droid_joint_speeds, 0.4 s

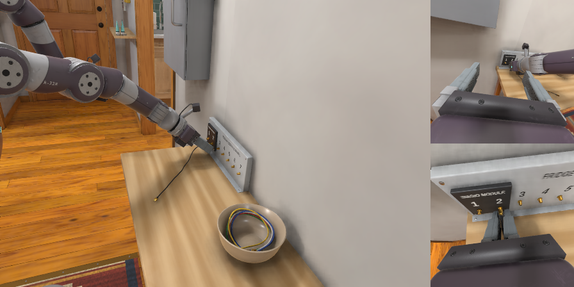R joints -25 70 25 32 106 -30 90, 722 -4 32, 75 -18 -63, -14 -98 11, 12. L joints 21 -2 77 85 -53 -67 -162, 520 194 185, 88 -44 -18, -44 -90 4, 94. Torso joints 698. Base. Camera 280 -774 499, 47 76 -45, 87 -49 7

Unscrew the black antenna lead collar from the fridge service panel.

[0.04, -0.24, 0.15, 0.09, -0.03, 0.11, 0.10, 0.87, 0.00, 0.00, 0.00, 0.00, 0.00, 0.00, 0.00, 0.00, 0.000, 0.000, 0.000, 0.000]
